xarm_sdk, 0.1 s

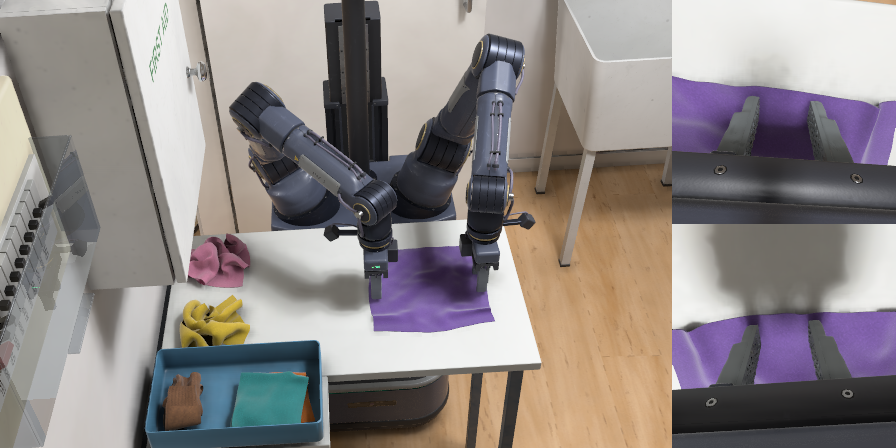R 473 9 900, 0 0 -100, -100 4 0, 41. L 470 225 900, 0 -1 -100, 100 1 0, 41. Base. Camera 1709 -53 2169, -75 -1 -66, 3 100 -5
right.set_servo_cartesian([472.5, 9.4, 899.6, -179.9, 0.0, -92.3])
right.set_gripper_position(314)
left.set_servo_cartesian([470.3, 225.3, 899.8, 179.8, 0.4, 90.7])
left.set_gripper_position(318)
base.move(0.0, 0.0, 0.0)

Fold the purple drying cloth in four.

right.set_servo_cartesian([471.5, 8.9, 894.9, -179.9, 0.0, -92.3])
left.set_servo_cartesian([469.2, 225.8, 895.0, 179.8, 0.4, 90.7])
base.move(0.1, 0.1, 0.0)
